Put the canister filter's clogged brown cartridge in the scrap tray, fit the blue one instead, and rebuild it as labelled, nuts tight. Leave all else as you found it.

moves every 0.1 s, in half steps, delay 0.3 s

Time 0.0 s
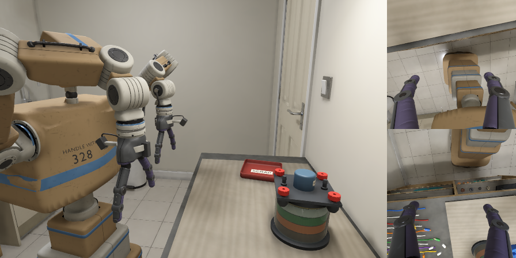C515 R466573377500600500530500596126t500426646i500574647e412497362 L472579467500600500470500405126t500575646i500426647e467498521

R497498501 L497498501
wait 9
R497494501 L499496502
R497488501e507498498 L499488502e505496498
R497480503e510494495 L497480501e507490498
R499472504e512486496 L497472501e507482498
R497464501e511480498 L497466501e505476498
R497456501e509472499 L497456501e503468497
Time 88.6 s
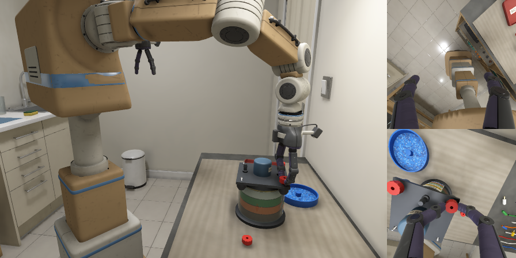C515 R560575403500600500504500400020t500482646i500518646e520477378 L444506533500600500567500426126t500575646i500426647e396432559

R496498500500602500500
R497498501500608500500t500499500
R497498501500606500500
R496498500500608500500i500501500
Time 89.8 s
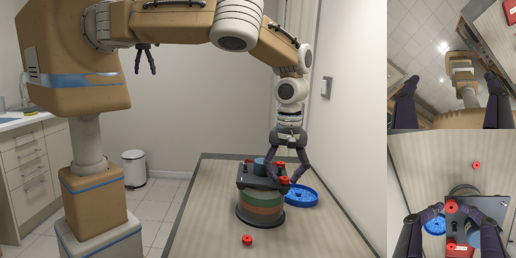C515 R560575402500600500412500547029t500477646i500523647e519481377 L443506533500600500567500426126t500575646i500426647e396432558

R497496501500608500500
R496498499500608500500
R496498500500606500500
R497496501500606500500e502502507
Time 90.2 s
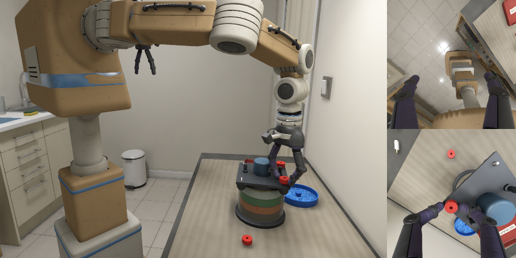C515 R560575403500600499471501596029t500477646i500523647e519482377 L444506533500600500567500426126t500575646i500426647e396432558

R497496501502608501500
R496496500502608501500
R494496498500606500500
R496496499500604500500t500506500i500495500
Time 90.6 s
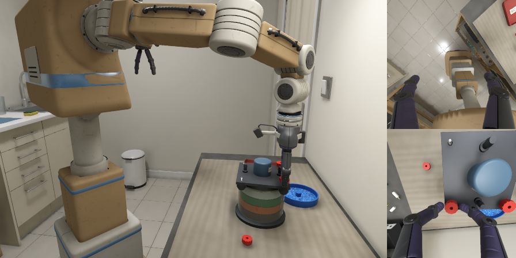C515 R560575403500600499548501588029t500477646i500523647e519483377 L444506533500600500567500426126t500575646i500426647e396433558

R497496501500588500500
R497496501500568500500t500506500i500495500
R496496500500538500500t500502499i500499499
R496496500500512500500t500506497i500492497
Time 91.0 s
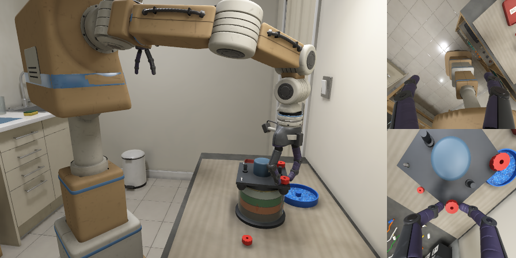C515 R560575402500600500595500530025t500480646i500521647e519485377 L444506533500600500567500426126t500575646i500426647e396433558

R497496501500490500500t500511495i500485494
R497496501500472500500t500513495i500480493
R496496500501438498500i500482493e503492503
R496494500501406498500t500513495
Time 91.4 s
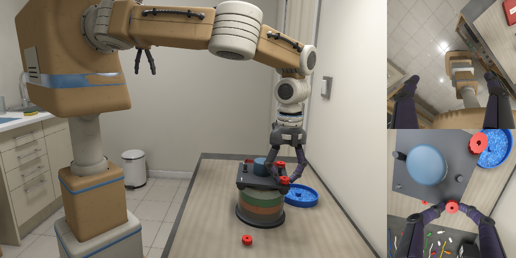C515 R560575402499600500600501508020t500482646i500519646e519485377 L444506533500600500567500426126t500575646i500426647e396433558

R496494500500392500500
R496496500500390500500
R496494500501386498500
R496494500501386498500
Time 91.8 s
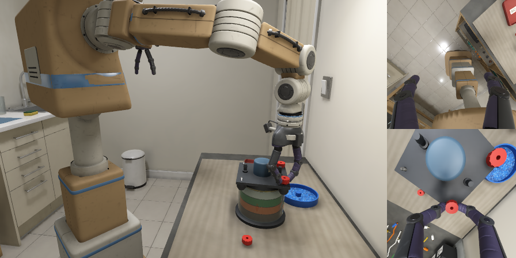C515 R560575402500600500582500557018t500483646i500518646e519484377 L444506533500600500567500426126t500575646i500426647e396433558

R496494500498390499500
R496494500498388499500
R496494500500388500500e504490508
R496494500500388500500
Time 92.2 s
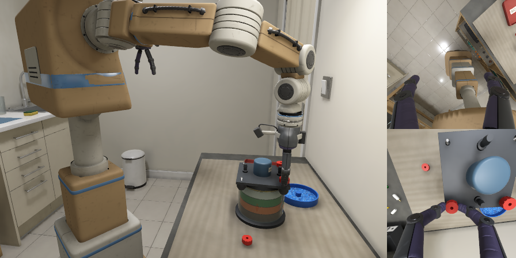C515 R560575402500600500513500599018t500483646i500518646e519483377 L444506533500600500567500426126t500575646i500426647e396433558

R496494500501390498500
R496494500501388498500
R496494500500388500500
R496494500500386500500
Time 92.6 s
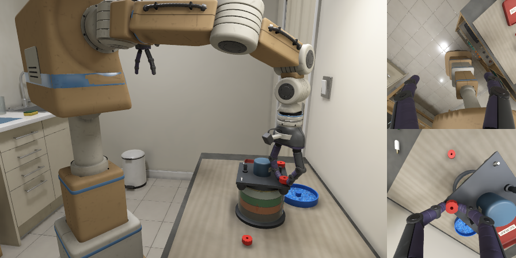C515 R560575402500600500436500577018t500483646i500518646e519481377 L444506533500600500567500426126t500575646i500426647e396432559

R496494500500386500500
R496494500501388498500
R496494500501388498500e504486508
R494494500501388498500
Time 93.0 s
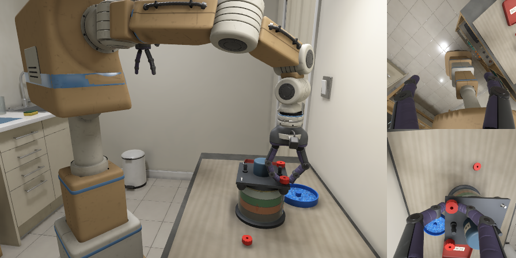C515 R560575402500600500400500504018t500483646i500518646e519480377 L444506533500600500567500426126t500575646i500426647e396432559

R496494500498390499500
R496494500498386499500
R496494499500386500500
R496494499501396498500
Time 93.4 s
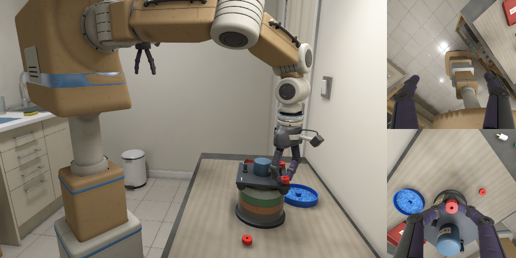C515 R560575403500600501430501429018t500483646i500517646e519478378 L444506533500600500567500426126t500575646i500426647e396432559

R496494499501436498500
R496494499500476500500
hold
hold
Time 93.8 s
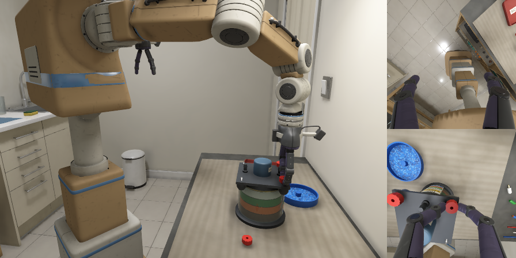C515 R560575403500600500500500400018t500483646i500518646e520477378 L444506533500600500567500426126t500575646i500426647e396432559

hold
hold
hold
R494492498
hold
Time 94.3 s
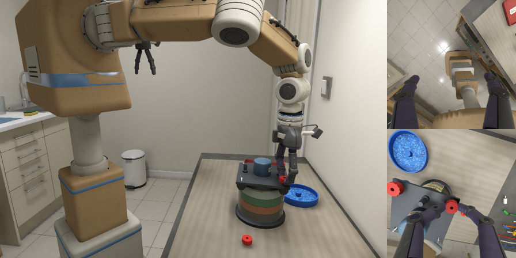C515 R560575403500600500504500400018t500483646i500518646e520477378 L444506533500600500567500426126t500575646i500426647e396432559

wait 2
Rt500507498i500491497
R496492499500504500500t500501500i500499500
R496492499500514500500t500498500i500502500
R496494500500528500500t500496500i500504500
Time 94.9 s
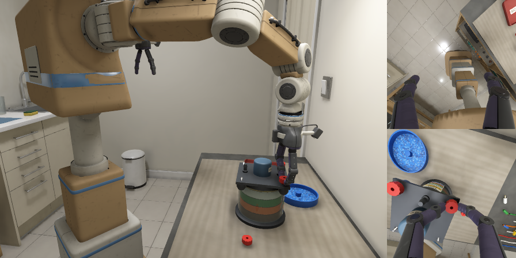C515 R560575402500600500504500400019t500482646i500518646e520477378 L444506533500600500567500426126t500575646i500426647e396432559

R496496500500560500500
R497496501500590500500t500499499i500502500
R497498501500604500500t500499499i500501500
R496498500500606500500t500499500i500501500
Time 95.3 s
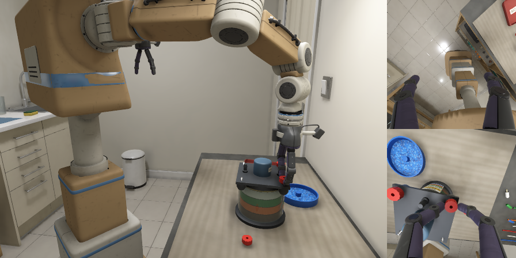C515 R560574402500600501480500402026t500478646i500521646e519478378 L443506533500600500567500426126t500575646i500426647e396432559

R496496500500604500500
R496496500500606500500i500501500
R496496500500606500500e504498506
R497496501500608500500
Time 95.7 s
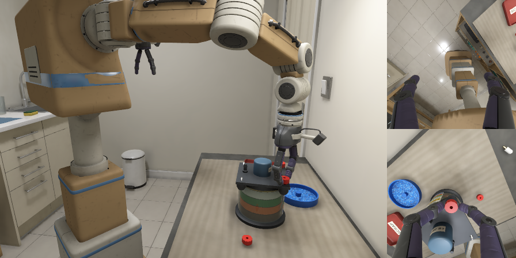C515 R560574402500600501417501445028t500477646i500522646e519479377 L444506533500600500567500426126t500575646i500426647e396432559

R497496501500608500500
R496496499499606502500
R496496499499608502500
R496496500500604500500
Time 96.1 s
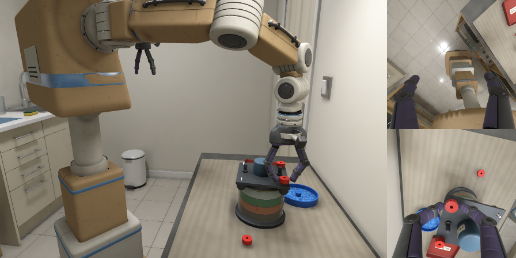C515 R560575403501600500402501521029t500477646i500522646e519480377 L444506533500600500567500426126t500575646i500426647e396432559

R496496500500606500500
R496496500500608500500
R497498501500608500500
R497498501500604500500
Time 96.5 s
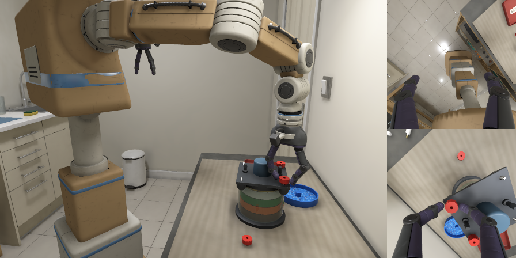C515 R560574402500600500446500584029t500477646i500522646e519481377 L444506533500600500567500426126t500575646i500426647e396432558

R496496500500608500500
R496496500500608500500
R496496500500608500500e500502504
R496496500500608500500
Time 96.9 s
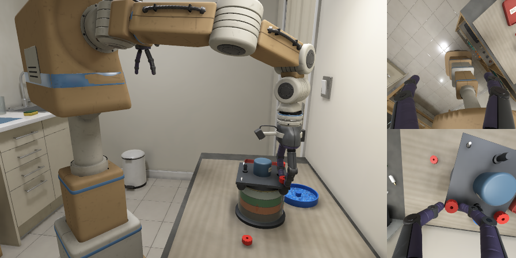C515 R560575402500600499522501597029t500477646i500522646e519483377 L444506533500600500567500426126t500575646i500426647e396432559

R497496501500606500500
R496496499500604500500t500505500i500496500
R496496499500588500500
R496496500500566500500t500505500i500496500
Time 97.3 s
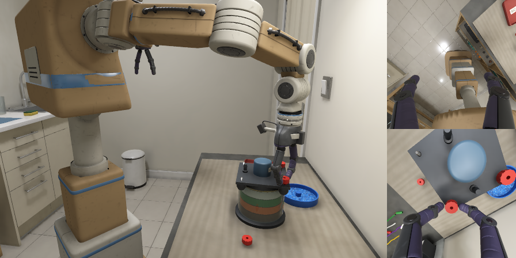C515 R560574402500600499585501552029t500477646i500522646e519484377 L443506533500600500567500426126t500575646i500426647e396433558

R496496500500536500500t500501500i500495500
Rt500503499i500496499
R496496500501490498500t500508497i500489496
R496498500501472498500t500513495i500483493
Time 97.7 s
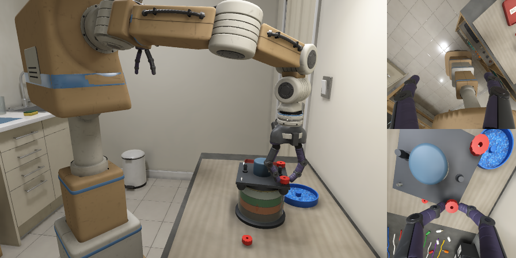C515 R560574402499600500600501505022t500481647i500519647e519485377 L444506533500600500567500426126t500575646i500426647e396433558

R496496500500438500500t500513494i500482492
R496496500500404500500t500514495i500481493e504490508
R497496501500388500500t500513495
R497494501500386500500
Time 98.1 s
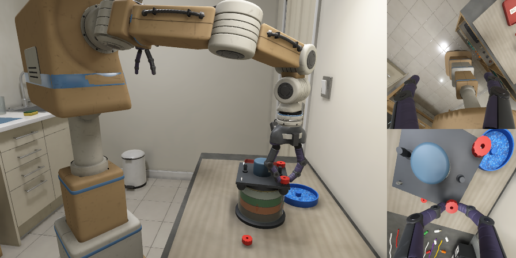C515 R560575402500600500596500527019t500483646i500518646e518485377 L443506533500600500567500426126t500575646i500426647e396433558

R496494500501388498500
R496496500501386498500
R497496501500384500500
R497494501500386500500
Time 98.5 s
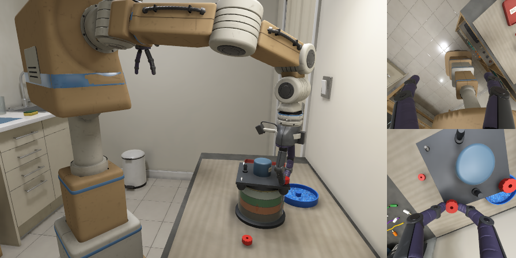C515 R560575402500600500545500589018t500483646i500518646e519483377 L444506533500600500567500426126t500575646i500426647e396432558

R496494500501386498500
R496496500501386498500
R496496500499388497500e504490506
R496494500498386499500
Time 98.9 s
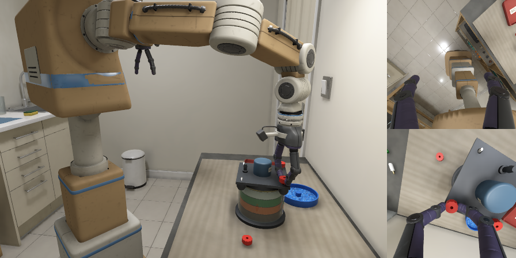C515 R560574402500600500462500593018t500483646i500517646e519482376 L444506533500600500567500426126t500575646i500426647e396432558

R496494500500386500500
R496496500500386500500
R496494500501384498500
R496494500501386498500
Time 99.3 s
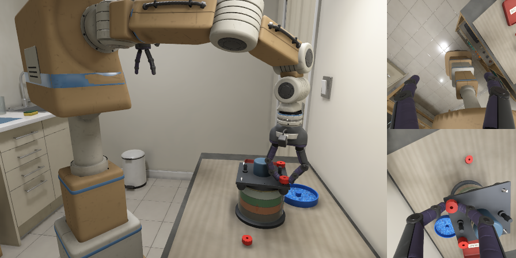C515 R560574402500600500406500535018t500482646i500517646e519480377 L444506533500600500567500426126t500575646i500426647e396432559

R496494500500388500500
R496494500500388500500
R496494500501384498500e508488507
R496494500501386498500
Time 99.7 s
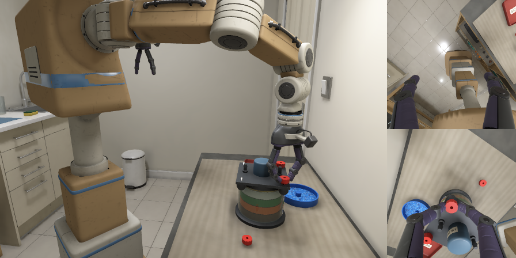C515 R560574402500600500412500453018t500482646i500517646e519479377 L444506533500600500567500426126t500575646i500426647e396432559

R496492499501386498500
R496490499501394498500
R496492499498434499500
R497496501498476499500
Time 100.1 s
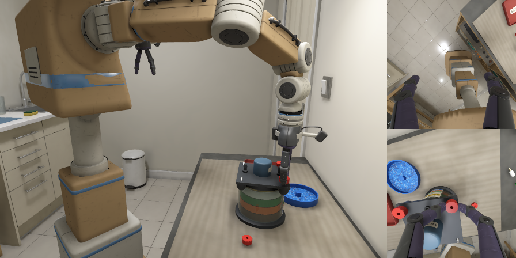C515 R560574402500600501478501403018t500483646i500517646e519477378 L443506533500600500567500426126t500575646i500426647e396433558

R497498501500496500500
hold
hold
hold
